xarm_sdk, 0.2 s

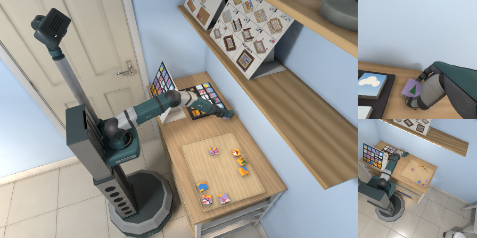R 814 97 15, 18 39 -91, 91 -41 0, 29, tips 15 17 124, 15 77 125, 7 44 67. Base. Camera 178 -784 1227, 19 62 -76, 93 -35 -6
arm.set_servo_cartesian([813.6, 97.4, 15.0, 180.0, -25.1, 65.5])
arm.set_gripper_position(256)
arm.move_thumb(15.1, 16.5, 124.2)
arm.move_index(15.0, 77.3, 125.2)
arm.move_middle(6.6, 43.7, 66.8)
base.move(0.0, 0.0, 0.0)

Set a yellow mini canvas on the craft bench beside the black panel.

arm.set_servo_cartesian([813.6, 97.1, 14.7, 179.9, -25.0, 65.7])
arm.move_thumb(15.2, 15.6, 124.2)
arm.move_index(14.9, 78.2, 125.2)
arm.move_middle(6.6, 43.7, 66.7)
base.move(0.1, 0.0, 0.0)
